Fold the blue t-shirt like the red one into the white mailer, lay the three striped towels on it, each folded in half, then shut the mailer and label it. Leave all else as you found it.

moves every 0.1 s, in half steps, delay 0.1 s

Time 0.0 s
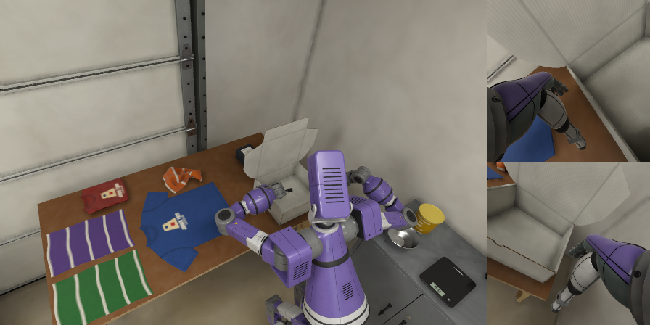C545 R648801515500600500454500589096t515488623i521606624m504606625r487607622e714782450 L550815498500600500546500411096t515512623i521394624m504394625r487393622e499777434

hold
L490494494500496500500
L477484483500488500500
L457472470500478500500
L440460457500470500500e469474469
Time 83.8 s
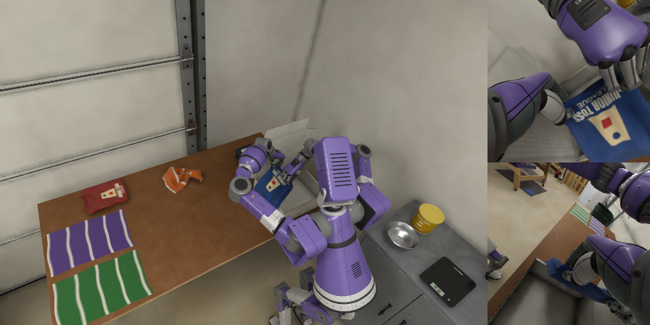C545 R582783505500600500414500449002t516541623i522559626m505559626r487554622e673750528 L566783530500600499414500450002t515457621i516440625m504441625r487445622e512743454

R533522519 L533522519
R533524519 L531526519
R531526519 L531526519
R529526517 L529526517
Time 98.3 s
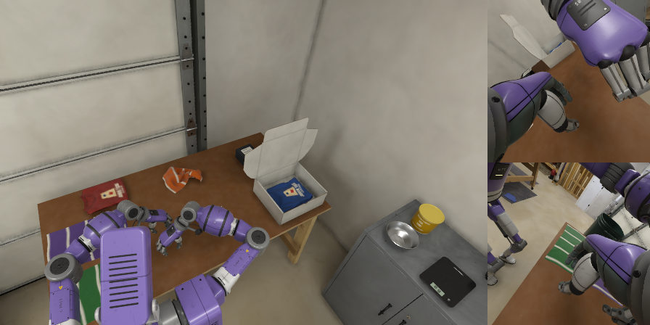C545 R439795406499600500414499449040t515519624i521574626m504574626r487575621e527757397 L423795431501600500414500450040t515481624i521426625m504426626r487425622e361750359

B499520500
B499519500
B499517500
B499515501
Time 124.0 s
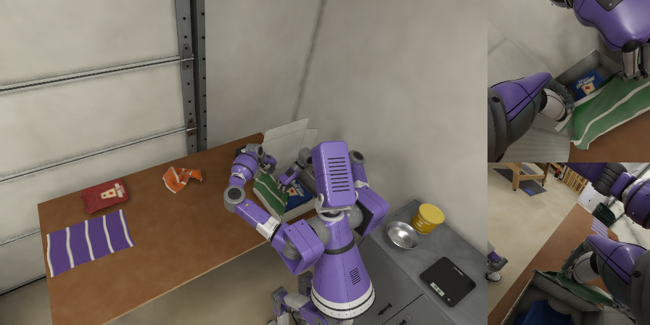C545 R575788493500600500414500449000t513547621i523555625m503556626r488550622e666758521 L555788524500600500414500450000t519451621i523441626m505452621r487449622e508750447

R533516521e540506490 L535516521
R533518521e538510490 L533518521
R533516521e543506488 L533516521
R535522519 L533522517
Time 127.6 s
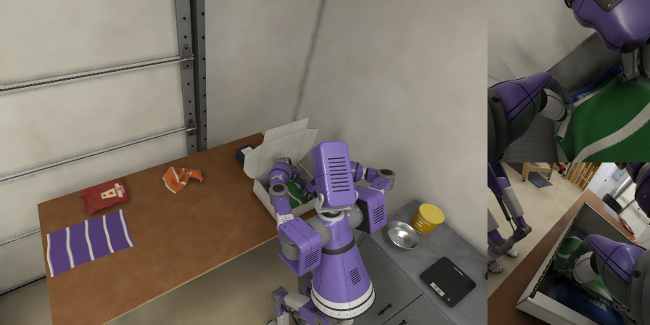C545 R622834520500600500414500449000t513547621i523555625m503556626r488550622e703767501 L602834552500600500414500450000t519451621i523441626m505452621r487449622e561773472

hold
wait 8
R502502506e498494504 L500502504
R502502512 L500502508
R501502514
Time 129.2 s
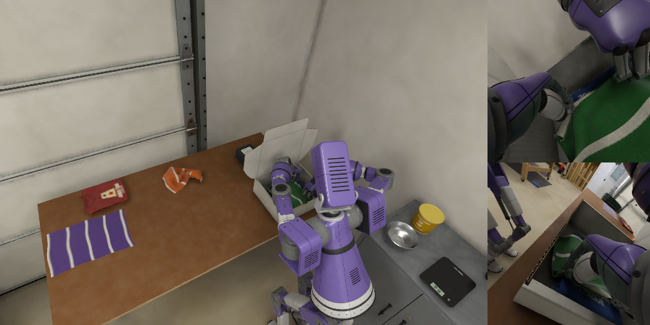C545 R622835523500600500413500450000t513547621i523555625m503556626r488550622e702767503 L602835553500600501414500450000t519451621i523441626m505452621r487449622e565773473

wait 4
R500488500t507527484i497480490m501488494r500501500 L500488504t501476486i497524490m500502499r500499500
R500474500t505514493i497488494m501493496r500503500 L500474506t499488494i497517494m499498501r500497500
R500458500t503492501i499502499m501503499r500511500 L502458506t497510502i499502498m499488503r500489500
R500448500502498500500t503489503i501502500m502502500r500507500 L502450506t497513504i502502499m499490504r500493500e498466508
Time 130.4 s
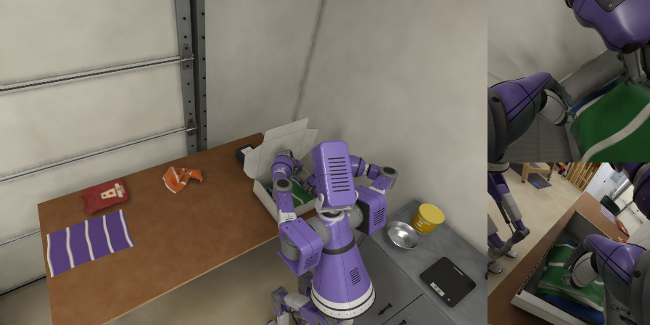C545 R622819523500600501414501449017t516530624i521562625m504562625r488561622e704762501 L601819554500600500414500450017t514470625i521439625m504437626r487439622e560763474

R487450483t499495500i500507500m500507500r500508500 L487450485t501504500i500494500m500495500r500493500
R479452479t499499500i500502500m500502500r500502500 L479454479t501501500i500497500m500498500r500497500
R471460473t499494500i500507500m500507500r500507500 L471460473t500507500i500492500m500493500r500492500
R467462471t500499500i500501500m500502500r500502500 L467462469t500501500i500498500m500499500r500498500
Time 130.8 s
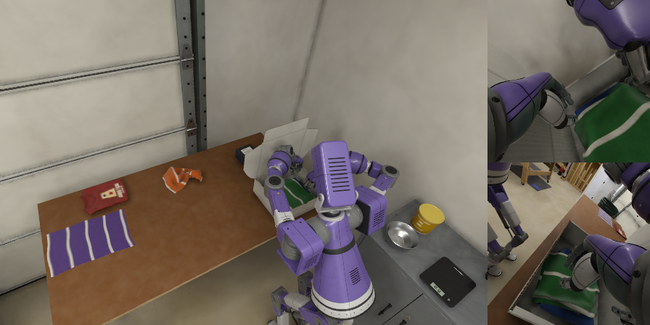C545 R618809519500600501414501449026t515526624i521567625m504567625r488568622e703761502 L598809550500600500414500450025t515473625i521433625m504433625r487433622e547758472

R467466467t500493500i500507500m500507500r500507500 L467464467t500506500i500494500m500494500r500494500e437470481
R467464469t500498500i500502500m500502500r500502500 L467464467t500502500i500499500m500499500r500499500
R467464469t500493500i500507500m500507500r500507500 L467464467t500507500i500493500m500493500r500493500
R467464469t500498500i500501500m500501500r500501500 L467464469t500502500i500499500m500499500r500499500
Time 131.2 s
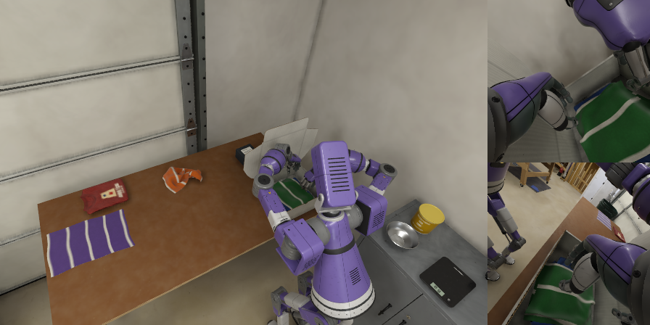C545 R612801512500600501414501449036t515521624i521573625m504573625r488573622e699761506 L591802544500600500414500450035t515478625i521428625m504428625r487428622e535753468

R473470473t500493500i500506500m500506500r500506500e485490513 L473470475t500506500i500494500m500494500r500494500
R481478481 L481478481t500505500i500495500m500495500r500495500
R490490490 L490490490
hold
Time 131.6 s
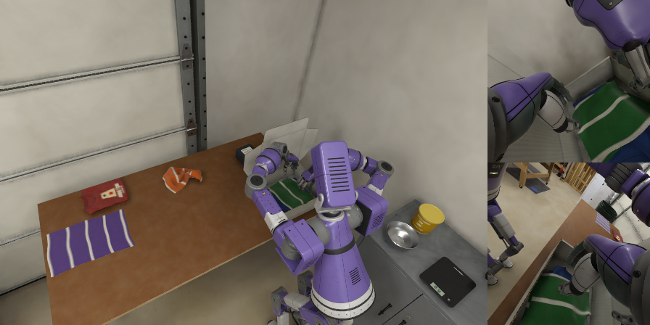C545 R607796507500600501414501449048t515515624i521578625m504578625r488579622e696759508 L586796539500600500414500449047t515484625i521422625m504422625r487422622e529750464

L500500500
R500500502
hold
B500502500
B500506500
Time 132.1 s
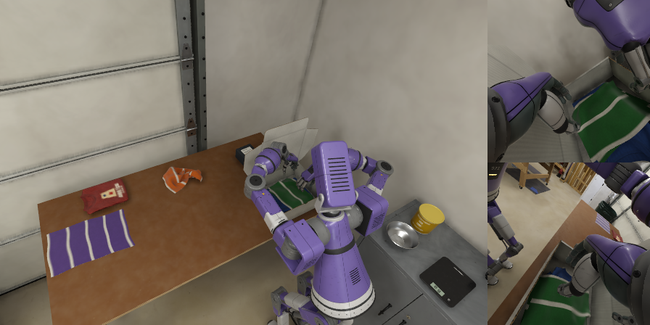C545 R606796507500600501414500449050t515514624i521579625m504579625r488579622e696759508 L586796539500600500414500450050t515485625i521421625m504421625r487420622e529750464

B500510500
B500514500
B500517500
B500521500
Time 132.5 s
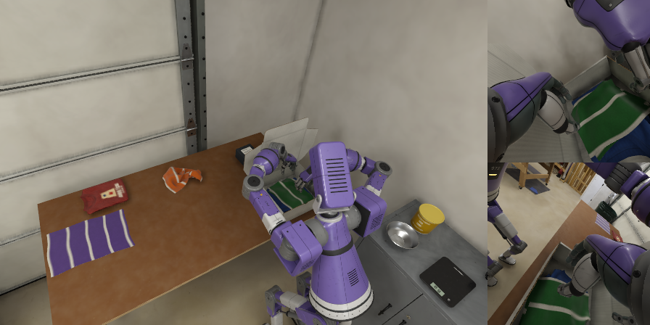C545 R603796505500600501414500449050t515514624i521579625m504579625r488579622e692759505 L582796536500600500414500450050t515485625i521421625m504421625r487420622e524750462

B500525500
B500529500
B500531500
B500533500
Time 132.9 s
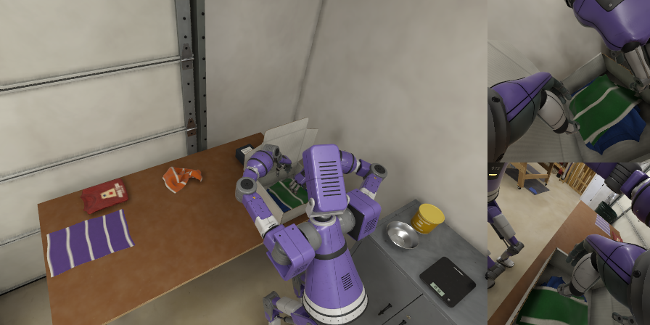C545 R593796500500600501414500449050t515514624i521579625m504579625r488579622e682759499 L573796531500600500414500450050t515485625i521421625m504421625r487420622e514750456

B500536500
B500537500
B500539500
B501539500
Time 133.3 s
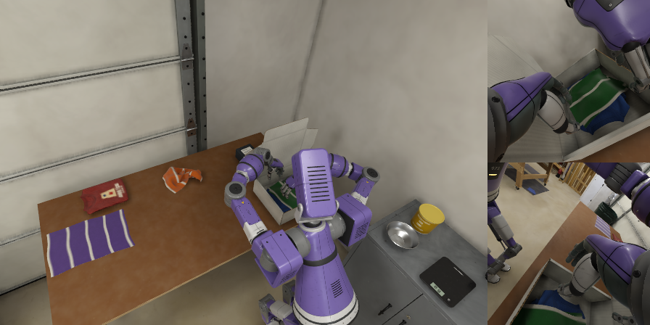C545 R580796492500600501414500449050t515514624i521579625m504579625r488579622e669759492 L560796523500600500414500450050t515485625i521421625m504421625r487420622e501750448

B501541500
B500541500
B500540500
B500539500
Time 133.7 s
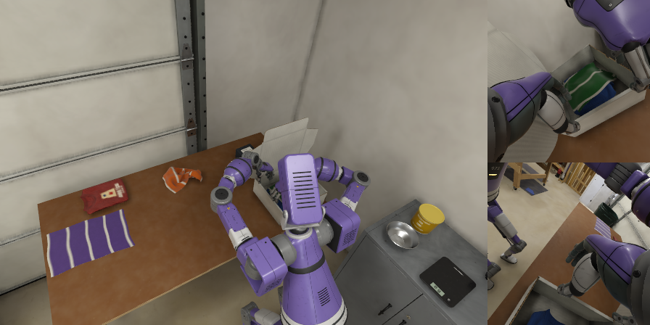C545 R566796484500600501414500449050t515514624i521579625m504579625r488579622e654759483 L545796515500600500414500450050t515485625i521421625m504421625r487420622e486750440

B500538500
B500537500
B500535500
B500532500
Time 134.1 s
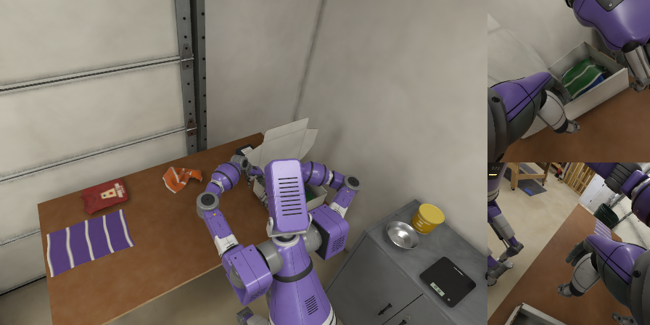C545 R552796476500600501414501449050t515514624i521579625m504579625r488579622e641759476 L532796507500600500414500450050t515485625i521421625m504421625r487420622e473750432

B500529500
B500526500
R500500500 B500523500
B500520500
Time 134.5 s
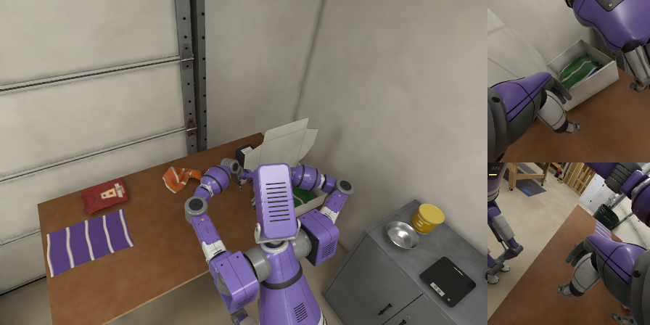C545 R542796470500600501414501449050t515514624i521579625m504579625r488579622e631759470 L522796501500600500414500450050t515485625i521421625m504421625r487420622e464750427

B500516500
B500512500
B500508500
hold
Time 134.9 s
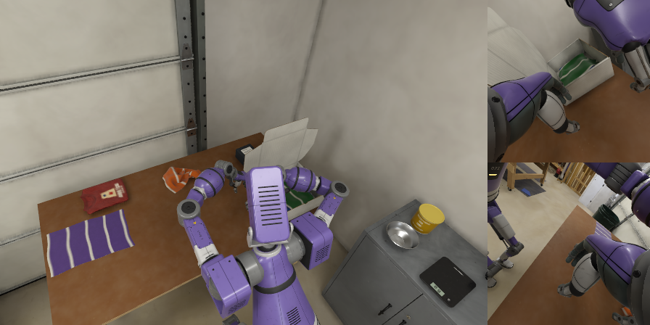C545 R537796467500600501414501449050t515514624i521579625m504579625r488579622e626759467 L516796498500600500414500450050t515485625i521421625m504421625r487420622e459750424

B501502500
B501503500
B502506500
B502508500
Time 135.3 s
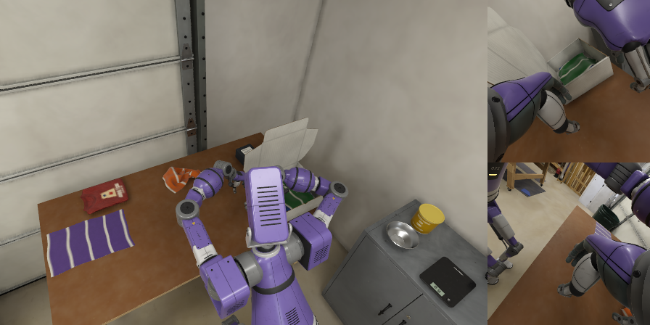C545 R536796466500600501414500449050t515514624i521579625m504579625r488579622e625759467 L515796498500600500414500450050t515485625i521421625m504421625r487420622e458750423

B503511500
B504514500
B505517500
B506519500
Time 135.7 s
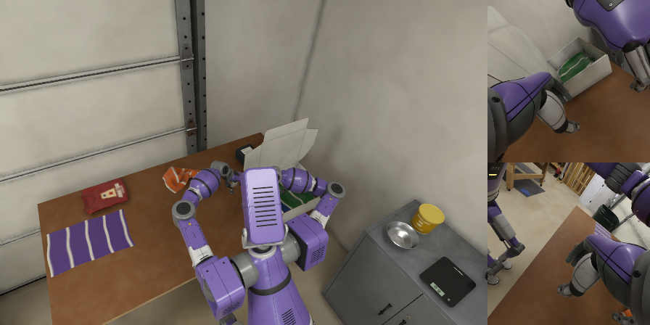C545 R531796465500600501414500449050t515514624i521579625m504579625r488579622e620759466 L510796497500600500414500450050t515485625i521421625m504421625r487420622e452750422

B507521500
B507524500
B508526500
B508528500
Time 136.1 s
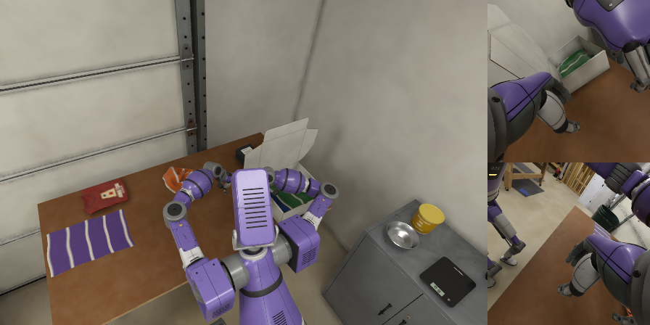C545 R521796463500600500414500449050t515514624i521579625m504579625r488579622e610759463 L501796494500600500414500450050t515485625i521421625m504421625r487420622e442750420

B509529500
B509531500
B510533500
B511535500
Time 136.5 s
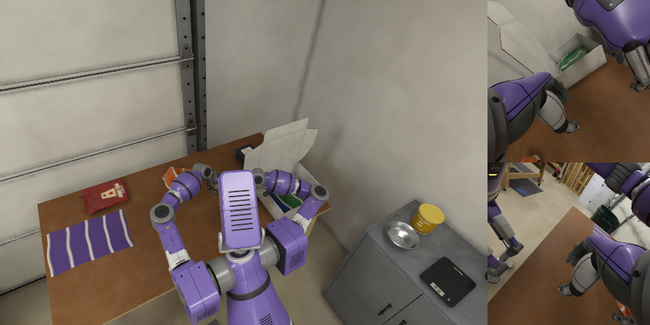C545 R509796460500600501414500449050t515514624i521579625m504579625r488579622e597759460 L488796491500600500414500450050t515485625i521421625m504421625r487420622e429750417

B511537501
B512538501
B512539500
B512540500
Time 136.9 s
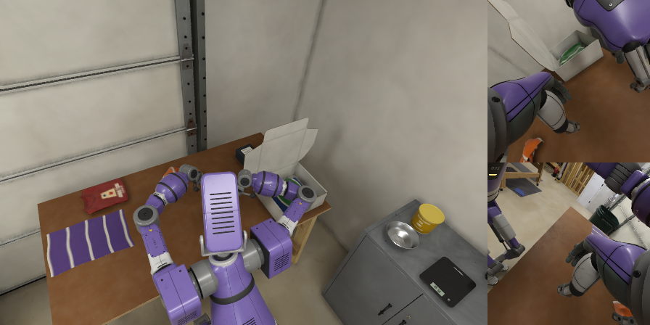C545 R493796456500600501414500449050t515514624i521579625m504579625r488579622e581759457 L473796488500600500414500449050t515485625i521421625m504421625r487420622e413750413

B512541500
B512541500
B513542500
B513542500
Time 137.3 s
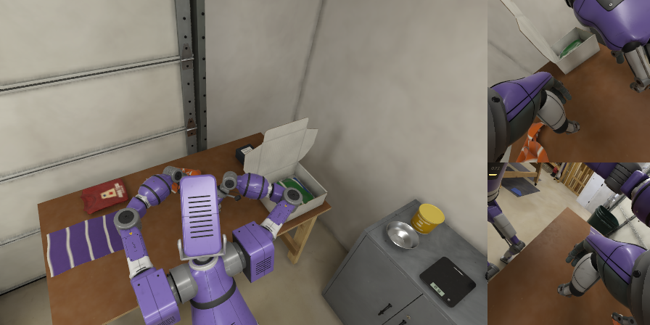C545 R476796452500600501414500449050t515514624i521579625m504579625r488579622e563759452 L455796483500600500414500449050t515485625i521421625m504421625r487420622e396750408

B513542501
B512541501
B512542500
B513542500
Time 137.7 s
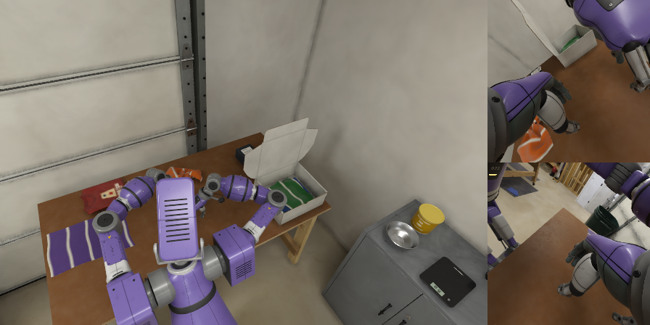C545 R458796448500600501414500449050t515514624i521579625m504579625r488579622e546759448 L437796479500600500414500449050t515485625i521421625m504421625r487420622e378750404

B513542500
B512539500
B512539500
B511538500
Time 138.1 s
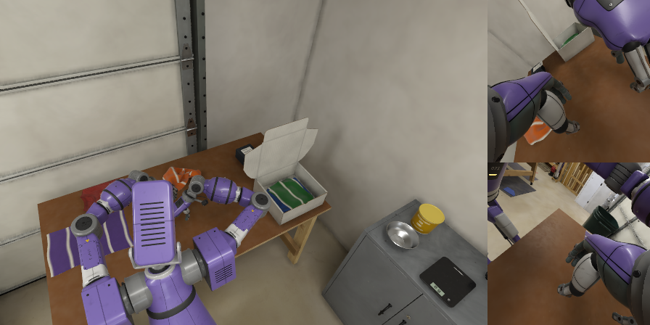C545 R440796443500600501414500449050t515514624i521579625m504579625r488579622e528759444 L420796475500600500414500449050t515485625i521421625m504421625r487420622e361750400

B511536501
B511536500
B511535500
B510532500
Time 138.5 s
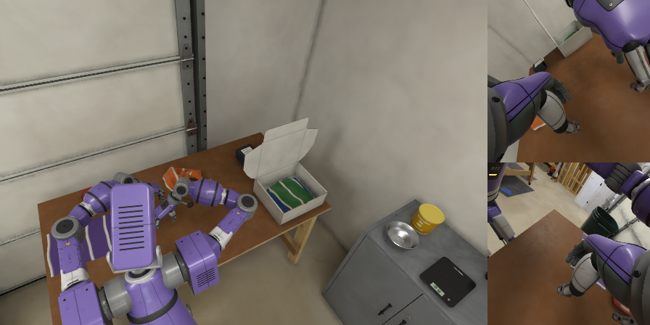C545 R425796440500600501414500449050t515514624i521579625m504579625r488579622e513759440 L404796471500600500414500449050t515485625i521421625m504421625r487420622e346750396

B509530501
B508529500
B508527500
B507525500
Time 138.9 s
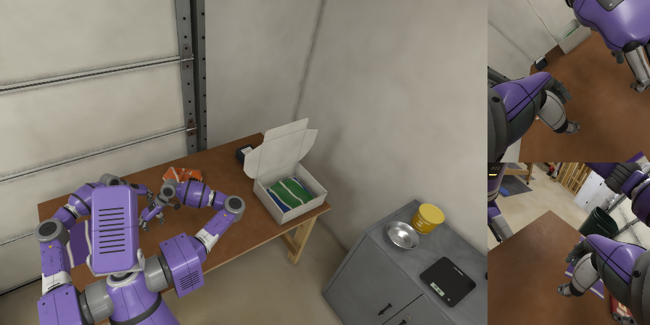C545 R412796436500600501414500449050t515514624i521579625m504579625r488579622e501759437 L392796468500600500414500449050t515485625i521421625m504421625r487420622e334750393

B507522500
B506519500
B506518500
B504515500
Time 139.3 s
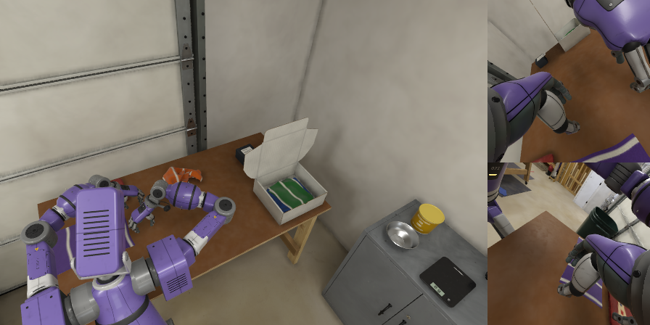C545 R403796434500600501414500449050t515514624i521579625m504579625r488579622e492759435 L383796466500600500414500449050t515485625i521421625m504421625r487420622e325750391

B503512500
B503509500
B502507500
B501504500
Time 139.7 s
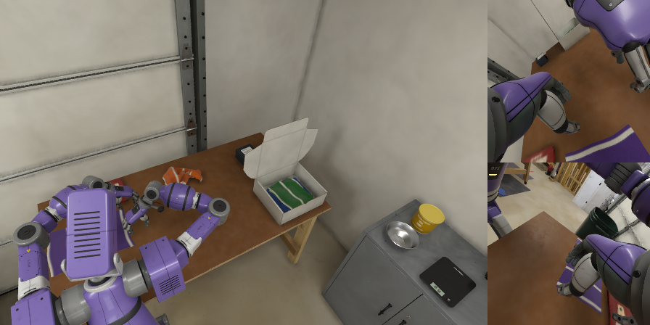C545 R398796433500600501414501449050t515514624i521579625m504579625r488579622e488759434 L378796464500600500414500449050t515485625i521421625m504421625r487420622e321750390

hold
hold
hold
hold
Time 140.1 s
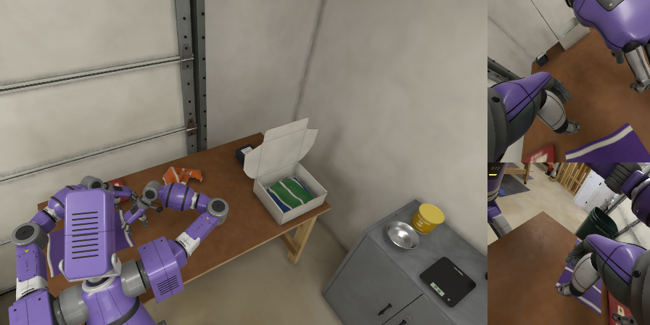C545 R398796433500600501414500449050t515514624i521579625m504579625r488579622e488759434 L377796464500600500414500449050t515485625i521421625m504421625r487420622e320750390

hold
hold
hold
R484508497 L484508497
R464516495 L466516497
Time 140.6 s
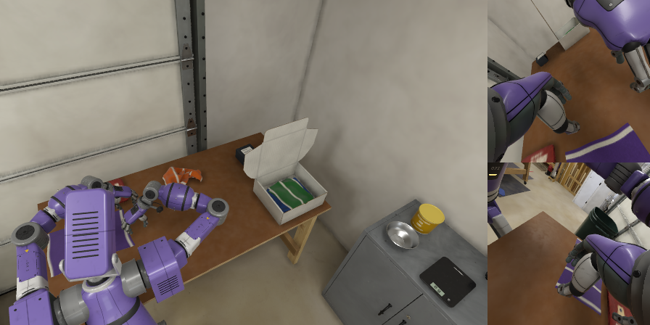C545 R398796433500600501414500449050t515514624i521579625m504579625r488579622e487760435 L377796464500600500414500449050t515485625i521421625m504421625r487420622e320751389

R440528494 L442528494
R424534491 L428534493
R416538491 L420540491
R416538489 L422540491e465522473
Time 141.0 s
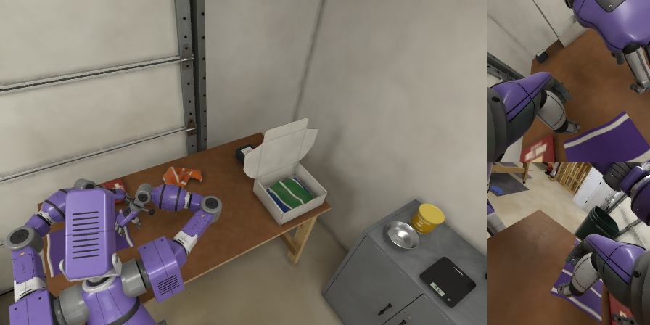C545 R385802431501600500414501449050t515514624i521579625m504579625r488579622e474764442 L365802463500600500414500449050t515485625i521421625m504421625r487420622e313756385

R416538489 L422540491e469520475
R418538489500502502500 L420538491e473520477
R418538491 L420538491
R416538491e421518513 L420538491
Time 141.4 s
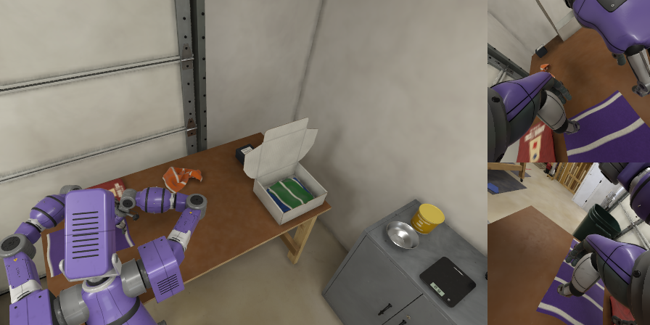C545 R368810429500600500414500449050t515514624i521579625m504579625r488579622e458769446 L349810461500600500414500449050t515485625i521421625m504421625r487420622e307760380

R416540489e418516509 L422538491
R418538491 L424538491
R420542489 L426540491
R426546491 L428546491
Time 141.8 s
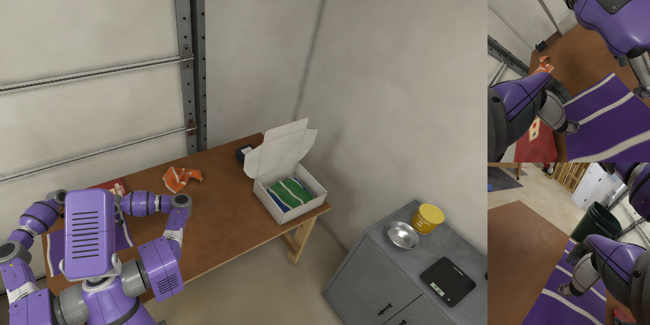C545 R350818427500600500414500449050t515514624i521579625m504579625r488579622e441773447 L333818459500600500414500449050t515485625i521421625m504421625r487420622e304765377

R432554491 L434556491
R444562494 L446564494
R458574494 L458574494
R468578497e469534483 L468578497
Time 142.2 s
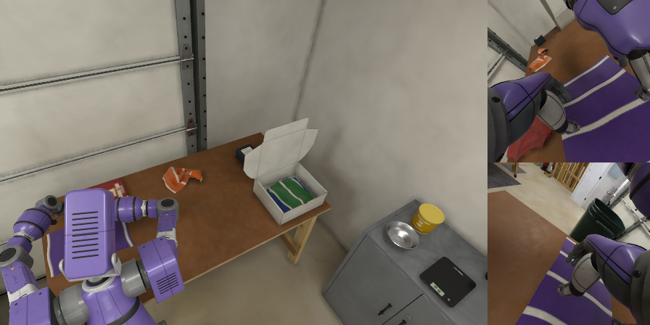C545 R337830425500600500414500449050t515514624i521579625m504579625r488579622e429780444 L320830457501600500414500449050t515485625i521421625m504421625r487420622e306772377

R482568497 L484568499
R494550500 L494550500
R502528500 L500526500
L500510500
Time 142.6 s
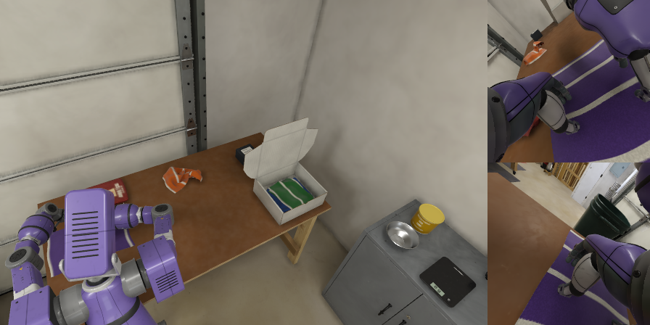C545 R334843425500600500414500449050t515514624i521579625m504579625r488579622e426785441 L316843457500600500414500449050t515485625i521421625m504421625r487420622e311778379

R500502500
L500500500
hold
R500502500 L500504500
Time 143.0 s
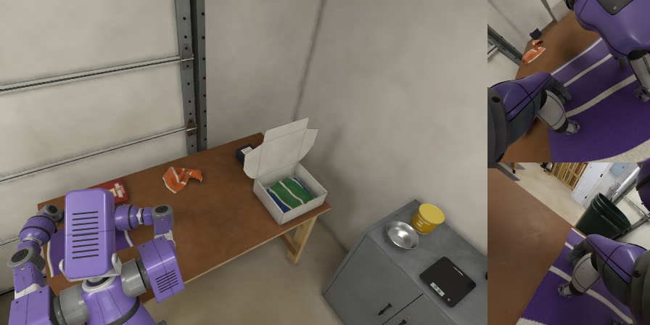C545 R334843425500600500414500449050t515514624i521579625m504579625r488579622e426785441 L317843457500600500414500449050t515485625i521421625m504421625r487420622e311778379

R500504500 L500506500
R500506500 L500508500
R500508500 L500506500
R500508500 L500508500
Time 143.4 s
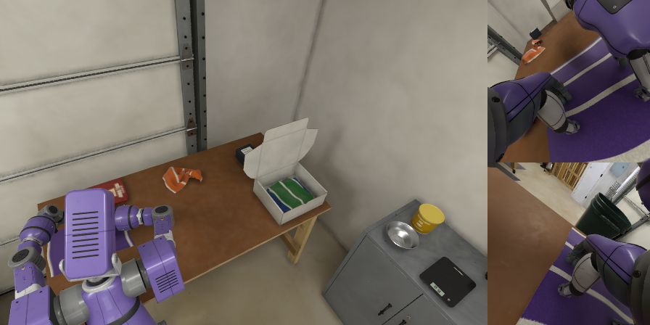C545 R334844425500600500414500449050t515514624i521579625m504579625r488579622e426786441 L317844457500600500414500449050t515485625i521421625m504421625r487420622e311778379

R500510500 L500508500500500500500
hold
R502508500i499501500m500501500
Rt501501500 Lm500499500
Li499499500
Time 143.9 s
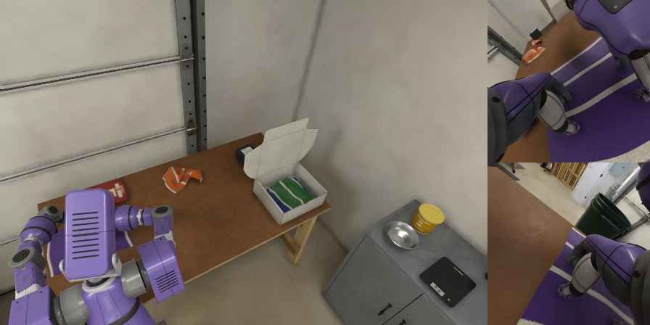C545 R334844425499600500414500449050t514514624i521579625m504579625r488579622e426786441 L317844457500600500414500449050t515486624i521421625m504421625r487420622e311778380

Rt501501500i500502500 L498510498m500498500
Lt501500500m500498501
Rt501501500
hold
R500506500t501503500i500498500m500498500r500497500 Lt501497500i500502501m500502501r500503500
Rt501508500i500496500r500495500 L498508500t501493499i500503500m500501500r500506500
Rt502523496i500488499m500494499 Lt502478496i500512499m500506499
Rt504537490i500480496m500490498r500496500 Lt503465490i500520495m500511497r500505500
R500508500t504537487i500478495m500488497r500496500 L498508498t503466488i500522495m500512497r500504500
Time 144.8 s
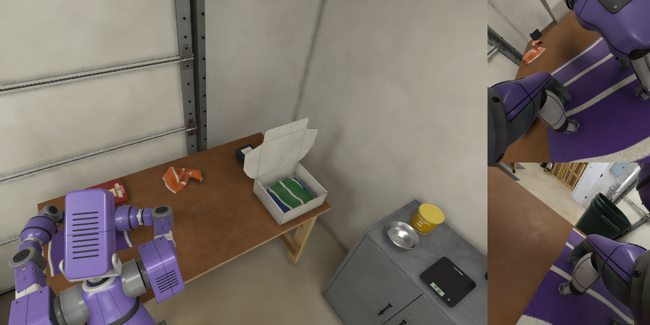C545 R334844425500600500414500449033t515526623i521573625m504575624r488575622e426786441 L317844457501600500414501449033t516473623i521426625m504425625r487426622e312779380

Rt503524491i500483496m500488498r500493500 Lt502476491i500517496m500511498r500507500
Rt500505500i500492499r500491500 Lt500494499i500508499m500507500r500508500
R502504500t499498503i499495500m500497501r500491500 L500506500t499503503i499504500m500503501r500508500
R502506500t499494503i499497500r500492500 Lt499506504i499503501m500501502r500507500
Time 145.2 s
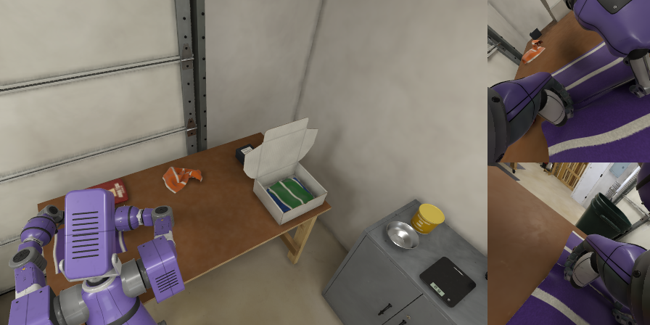C545 R334845425499600500414500449000t517547618i521561623m504562622r488567622e426786441 L317845457500600500414500449000t517453617i521439623m504437622r487433622e312779380

R502508500t499492504i500498500m500500502r500494500 Lt499508504i500501500r500505500
Rt499493503 Lt499507503i500500501
Rt499493503i500501501m500501501r500500499 Lt499508503i500497501m500498501r501500500
Rt499490502i500506501m500504501r500505500 Lt499510503i500494502m500496502r500496500
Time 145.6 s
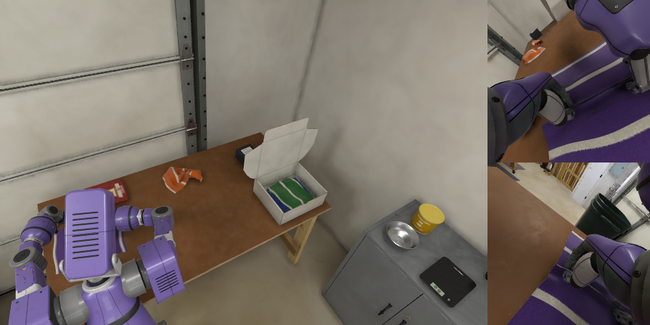C545 R334845425499600500414499449006t516539622i521559623m504562624r488560622e426786441 L317844457501600500414501449006t516461621i521441623m504438624r487439622e312779380

R502508502t499488502i500508502m500505501r500508500 Lt499511503i500492502m500494502r500493500
Rt499487502i501509502m500505501 Lt499511502i500492502
Rt500488502i501508502m500504501 Lt499510501i500492501m500494501
R500508502t500490502i501507502m500503501 Lt500510501i501493501
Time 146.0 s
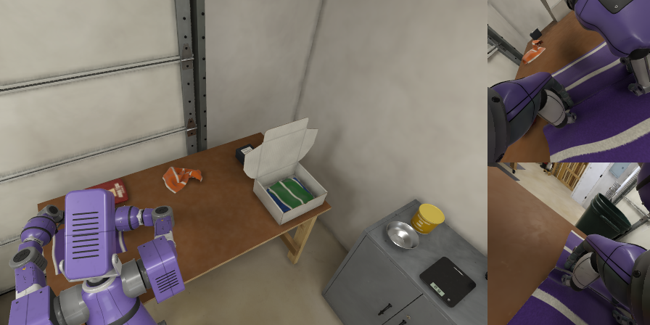C545 R334844425499600500414499449019t515531623i521563624m504566624r488567622e426786441 L317844457500600500414501449019t515469624i521436625m504435625r487433622e312778380

Rt500491502i501507502 L498510498t500509501i501493501m500496501
R502508502t500499501i500502501m500499501r500497500 L498508498t500501501i501498501m500501501r500503500
Rt500506499i500498500m500499500r500495500 Lt500497501i500502501m500504501r500504500
R502508502t502522494i499489497m500494498r500495500 Lm500504500
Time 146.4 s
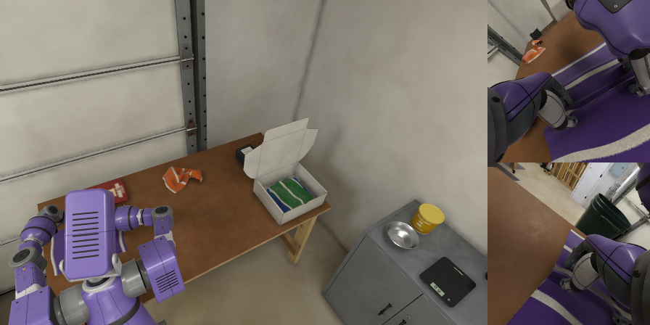C545 R334844425499600500414499449026t515526624i521567625m504568626r488566622e426786441 L317844457500600500414500449027t515474624i521433625m504433625r487434622e311778380

Rt504535486i499481493m500490496r500496500 Lt501493498i500503499m500502499r500504500
R502506502t504530486i499482493m500490496 L498508498t502479494i499511497m500506498r500505500
Rt502516493i500489496m500494498r500497500 Lt503471489i499516495m500508497
R500504500t502510496i500491497m500498500 Lt502479492i499512496m500506498
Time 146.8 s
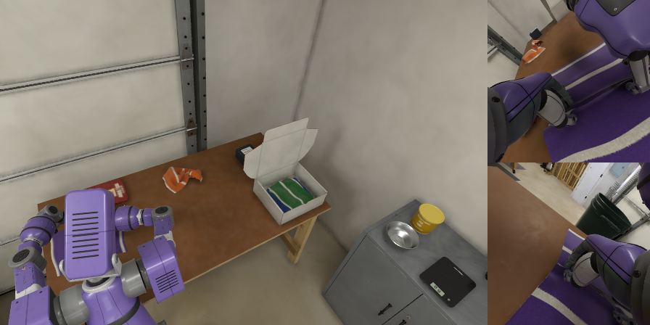C545 R334845425500600500414500449000t515545619i521559623m504559622r488562622e426786441 L317844457500600500414500449008t516462622i521440624m504438624r487439622e311779379

R500506500t502506498i500493498m500500501r500497500 Lt501492497i500505498r500502500
Rt501502500i499494499m500500501r500497500 L500506500t500497500i500503500m500500501
Rt500498501i500496500m500501501 Lt500501501i500501500m500499501r500502500
Rt500496502i500498500m500501501 L500508500t499503502i500500501
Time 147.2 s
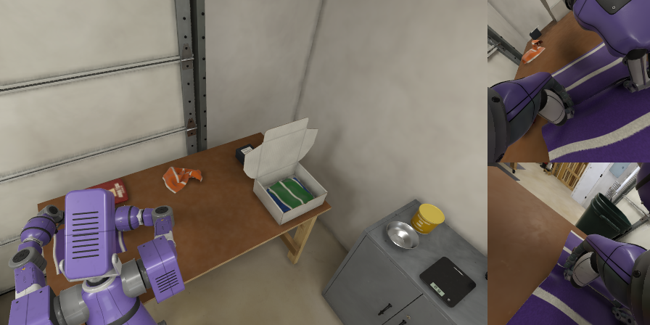C545 R334844425499600500414499449000t515544620i521559624m504559623r488558622e426786441 L317844457500600500414500449000t516457621i521442624m504441624r487442622e312779380

Rt500495502i500499500r500499500 Lt499504502r500502500
Rt500498501i500499500 Lt500502501i500500501m500500501
Rt501505499i500496499m500498500 Lt501495498i500503499m500502500r500502500
Rt502515495i500491498m500496499 Lt502487495i500507498m500504499
